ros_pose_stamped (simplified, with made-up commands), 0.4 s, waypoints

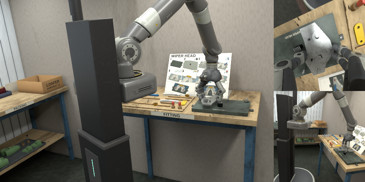R 605 -40 56, -1 2 -100, 2 100 2, 76, tips 0 -51 176, 30 48 178, 0 49 178, -30 124 157. Base. Camera -561 -864 523, 59 76 -27, 77 -63 -9
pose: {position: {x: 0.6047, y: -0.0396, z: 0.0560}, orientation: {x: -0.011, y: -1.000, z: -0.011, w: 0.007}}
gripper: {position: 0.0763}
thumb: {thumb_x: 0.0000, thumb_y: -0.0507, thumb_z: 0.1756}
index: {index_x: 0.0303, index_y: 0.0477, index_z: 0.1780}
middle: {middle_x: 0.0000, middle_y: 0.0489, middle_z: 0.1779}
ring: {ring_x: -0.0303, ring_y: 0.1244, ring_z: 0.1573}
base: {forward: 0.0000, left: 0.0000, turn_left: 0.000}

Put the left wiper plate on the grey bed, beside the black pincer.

pose: {position: {x: 0.6037, y: -0.0395, z: 0.0495}, orientation: {x: -0.011, y: -1.000, z: -0.010, w: 0.008}}
gripper: {position: 0.0617}
thumb: {thumb_x: 0.0000, thumb_y: -0.0135, thumb_z: 0.1667}
index: {index_x: 0.0303, index_y: 0.0179, index_z: 0.1720}
middle: {middle_x: 0.0000, middle_y: 0.0191, middle_z: 0.1720}
ring: {ring_x: -0.0303, ring_y: 0.1266, ring_z: 0.1551}
